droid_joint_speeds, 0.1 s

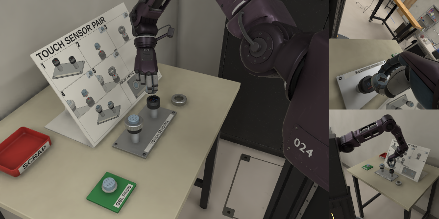R joints 23 121 -95 92 1 61 31, 111 -506 122, 0 0 -100, 50 87 0, 21, tips 12 20 104, 21 53 106, 5 55 105, -8 33 50, -17 33 45. Torso joints 672. Base. Camera 497 113 630, -44 -63 -63, -82 57 0

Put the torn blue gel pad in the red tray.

[-0.08, 0.02, 0.40, 0.35, 0.51, -0.68, 0.79, 0.92, 0.005, -0.032, 0.010, 0.004, 0.019, 0.008, 0.000, 0.000, 0.000, 0.000, 0.010, -0.006, 0.000, 0.000, 0.000, -0.001, 0.000, 0.000, 0.00]
